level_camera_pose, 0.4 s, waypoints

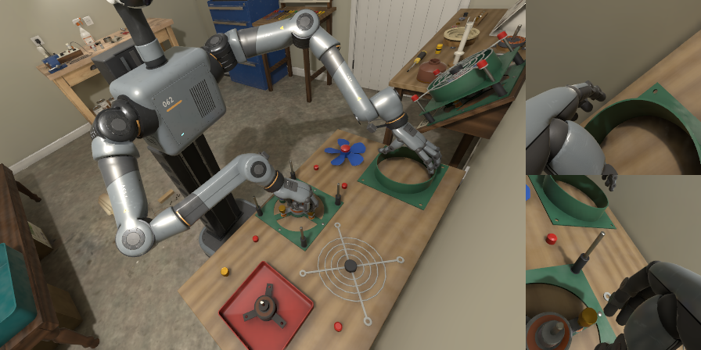R -9 637 446, 0 100 -1, 98 0 -18, 31, tips 17 24 124, 26 71 125, 6 71 125, -13 40 66. L 360 658 591, 0 100 -1, -73 0 69, 96, tips 17 37 106, 32 -130 107, 6 -131 107, -20 -131 104. Base. Camera 731, -15 72 68, 98 20 0
R498659362500600499598500482031t500500500i500500500m500500500r500500500 L590664398500600499427500569096t500500500i500500500m500500500r500500500 B500500500

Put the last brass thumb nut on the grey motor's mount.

R465661342500600499597500523030t500499501r500500501 L590664398500600500427500569096m500500501
